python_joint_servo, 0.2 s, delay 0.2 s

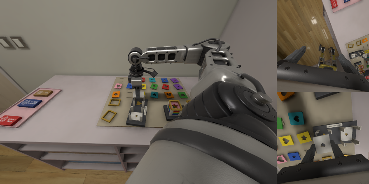R joints 109 81 -112 116 -89 88 -2, 354 -372 969, -4 -3 -100, -60 80 0, 50. L joints 143 14 -131 40 -39 115 -161, 481 206 1340, 0 0 -100, 0 -100 0, 110. Torso joints 432. Base. Head -50 40. Camera 94 -65 1315, 49 -59 -64, -77 -64 0
right.servo_j([1.895, 1.411, -1.953, 2.027, -1.556, 1.542, -0.033])
right.gripper.move(0.050)
left.servo_j([2.497, 0.237, -2.292, 0.707, -0.688, 2.009, -2.808])
left.gripper.move(0.110)
torso.move(0.432)
base.move(0.000, 0.000, 0.000)
head.move(-0.872, 0.700)

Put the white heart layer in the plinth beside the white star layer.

right.servo_j([1.865, 1.427, -1.965, 2.055, -1.581, 1.511, 0.069])
right.gripper.move(0.047)
